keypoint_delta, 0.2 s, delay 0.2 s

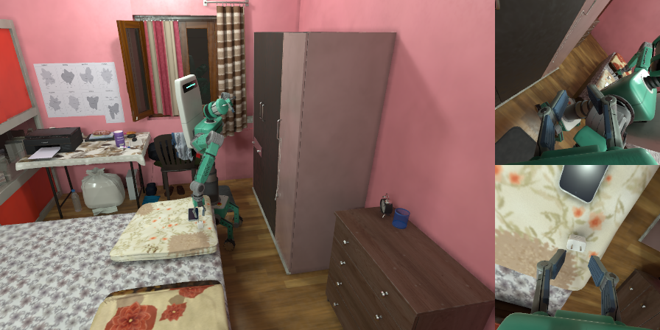R -332 1153 1734, 0 100 0, 92 0 39, 40. L -150 712 2888, 35 49 -80, -39 -70 -60, 34. Base. Camera 1892, 0 41 91, 100 0 0

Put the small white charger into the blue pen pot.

R500541501500500501501500498 L500500499 B500500500
